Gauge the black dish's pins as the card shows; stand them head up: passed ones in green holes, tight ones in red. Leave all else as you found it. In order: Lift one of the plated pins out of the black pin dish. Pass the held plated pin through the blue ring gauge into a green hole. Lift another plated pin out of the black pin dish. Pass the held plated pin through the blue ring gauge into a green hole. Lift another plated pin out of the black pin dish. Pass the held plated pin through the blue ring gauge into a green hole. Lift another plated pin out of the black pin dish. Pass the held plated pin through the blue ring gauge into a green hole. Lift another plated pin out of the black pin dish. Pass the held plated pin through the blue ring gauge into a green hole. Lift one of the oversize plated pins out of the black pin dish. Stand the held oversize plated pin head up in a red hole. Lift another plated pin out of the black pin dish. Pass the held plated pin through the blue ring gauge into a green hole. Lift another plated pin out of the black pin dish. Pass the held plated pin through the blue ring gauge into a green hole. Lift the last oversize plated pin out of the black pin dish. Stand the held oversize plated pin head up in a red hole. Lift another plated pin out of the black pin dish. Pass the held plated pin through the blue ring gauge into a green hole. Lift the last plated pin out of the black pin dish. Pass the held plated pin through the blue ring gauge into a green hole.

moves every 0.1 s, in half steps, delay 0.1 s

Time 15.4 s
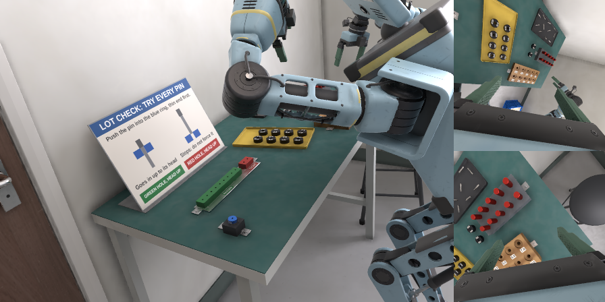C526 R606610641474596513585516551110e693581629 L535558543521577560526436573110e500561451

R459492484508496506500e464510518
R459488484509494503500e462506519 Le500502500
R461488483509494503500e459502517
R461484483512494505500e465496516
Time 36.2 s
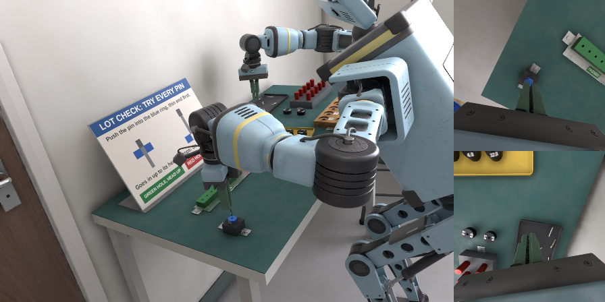C526 R510624618498600494403499524003e586579636 L479625439500600500523500597003e535579386

R518482450470596493500e525506517 L502488565500494500500
R518484450469594489500 L502498590500494500500
R518480452470594485500 L502498602500492500500
R518482452468594479500 L504500608500492500500
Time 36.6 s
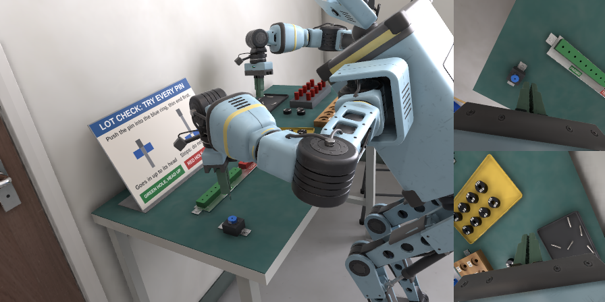C526 R513619608492597477441514579003e591580639 L480621452500600500520500598003e526580391

R518482452465592476500e526502515 L502498609500492500500
R518482452466588473500e523498513 L502498609500492500500
R517482455465584471500e521500512 L504498608500492500500
R514484460470572472500e520502510 L503498606500492500500e428506584
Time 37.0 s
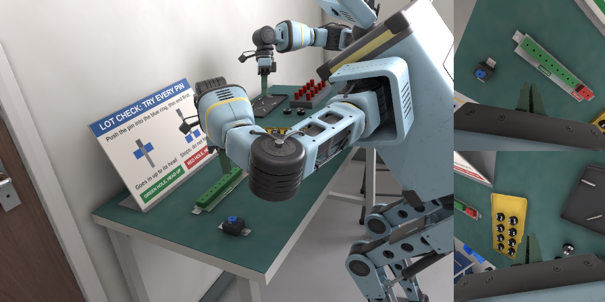C526 R517615597487591461507540591003e596581642 L480621475500600500514500599003e507584405

R511486469476556476500e513500506 L501500607500492500500
R507492483485530486500 L501510601503492501500
L502524585503492501500
L501534550
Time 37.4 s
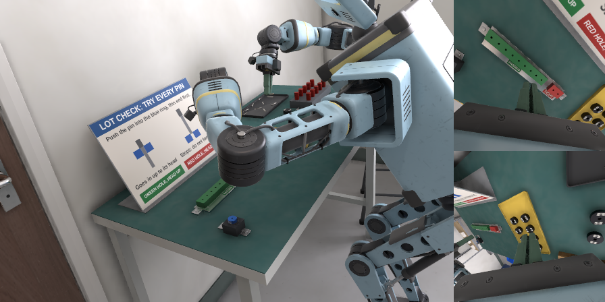C526 R520613591484586451549550572003e599581644 L481622498500600500508500600003e493585424

R500500500500500500500 L501536516
L500524500
L499508498500500500500
hold
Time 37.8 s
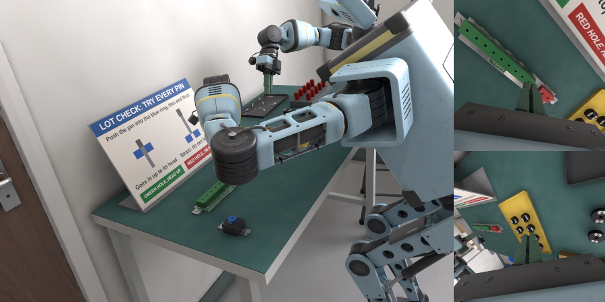C526 R520613591484585451549550571003e599581644 L481628505500600500505500600003e491588429

hold
L502510499
L504518501
L503518501
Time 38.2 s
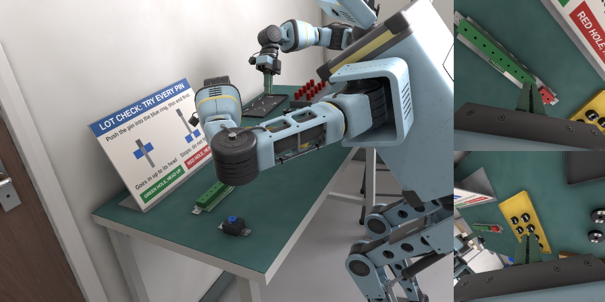C526 R520613591484585451549550571003e599581644 L482630505500600500505500600003e491588429

L500512500
L500510500
L500510500
hold
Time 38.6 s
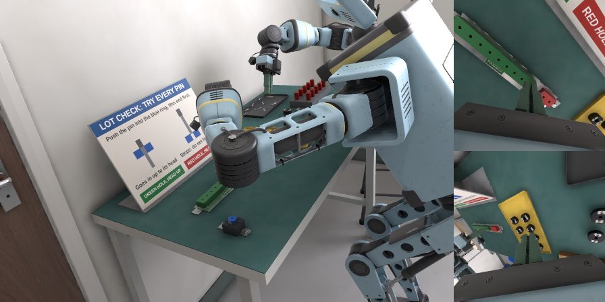C526 R520613591484585451549550571003e599581644 L482632505500600500505500600003e491590429

L500502500
hold
hold
L500510500
L500520500
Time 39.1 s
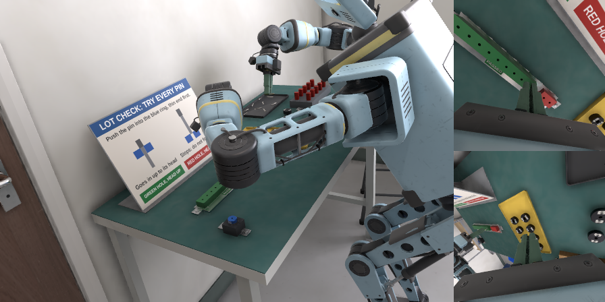C526 R520613591484585451549550571003e599581644 L482633505500600500505500600003e491590429

L500516500
hold
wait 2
L500500500500500500510
L500500500500500500509
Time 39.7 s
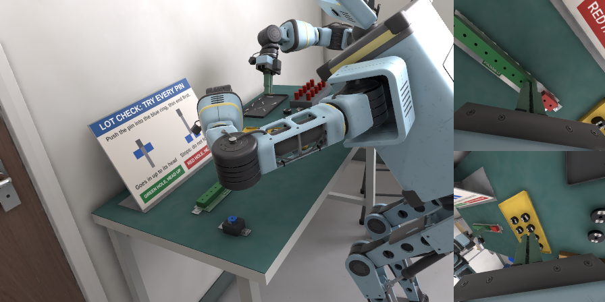C526 R520613591484585451549550571003e599581644 L482635505500600500505500600003e491591428

hold
hold
R501498497499504498500 L500498500
R506494486490524489500 L500480500
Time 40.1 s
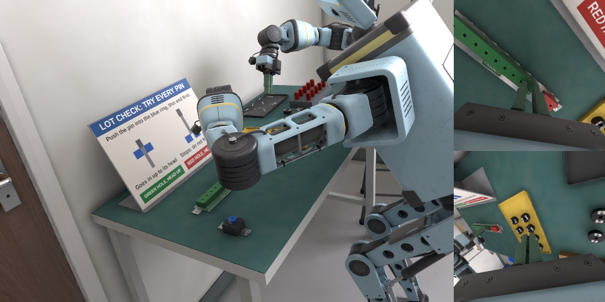C526 R520613591484585451549550571003e599581644 L482635505500600500506500600012e491591428

R510488472477546476500 L503456501
R515484462467564464500 L508430512504502499500
R519480454461572456500e522494510 L519416525510504497500e491468518
R518480452457574451500e522494510 L538424553519508494500
